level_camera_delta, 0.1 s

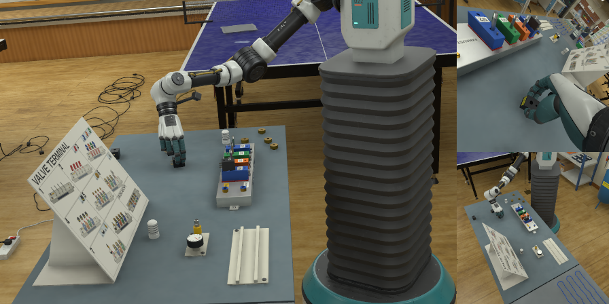R -223 767 1954, 0 100 -1, 19 -1 -98, 25, tips 15 26 125, 24 66 126, 6 66 126, -10 40 66, -21 40 59. Base. Camera 795, -3 36 93, 100 9 0

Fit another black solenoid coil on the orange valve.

R500501500500500500483t504532486i498486494m499486493r500500498l500500497 B500500500
